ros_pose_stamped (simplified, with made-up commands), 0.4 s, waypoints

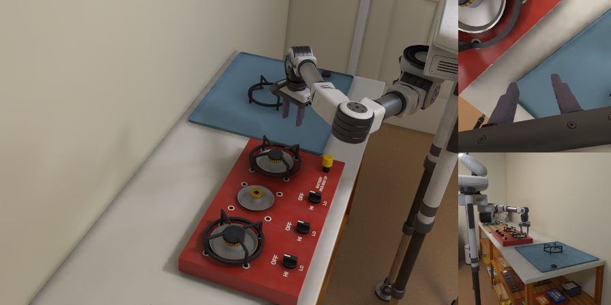R 593 42 133, 0 1 -100, 90 -44 -1, 48. Base. Camera 280 1518 1164, 26 -74 -62, -93 -36 4
pose: {position: {x: 0.5928, y: 0.0418, z: 0.1330}, orientation: {x: -0.849, y: -0.528, z: -0.002, w: 0.005}}
gripper: {position: 0.0484}
base: {forward: 0.0000, left: 0.0000, turn_left: 0.000}

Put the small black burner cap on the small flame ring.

pose: {position: {x: 0.5918, y: -0.1122, z: 0.1110}, orientation: {x: -0.840, y: -0.543, z: -0.001, w: 0.003}}
base: {forward: 0.0001, left: 0.0000, turn_left: 0.000}
